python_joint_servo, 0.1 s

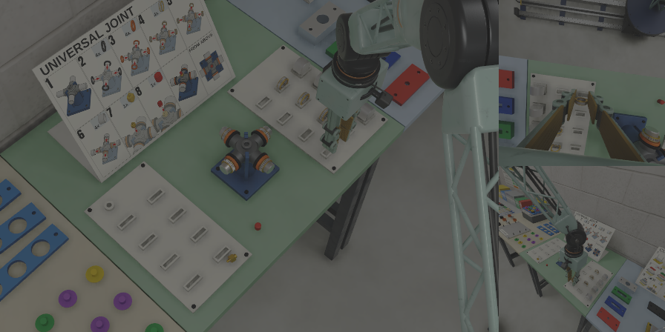R joints 39 51 93 0 35 -38, 695 -529 75, 1 -1 -100, 0 100 -1, 31. Torso joints 166. Base. Camera 293 255 1359, 33 -40 -86, -74 -68 3
arm.servo_j([0.672, 0.888, 1.630, -0.001, 0.606, -0.669])
arm.gripper.move(0.031)
torso.move(0.166)
base.move(0.000, 0.000, 0.000)

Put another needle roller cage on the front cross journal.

arm.servo_j([0.605, 0.840, 1.710, -0.001, 0.593, -0.602])
arm.gripper.move(0.022)
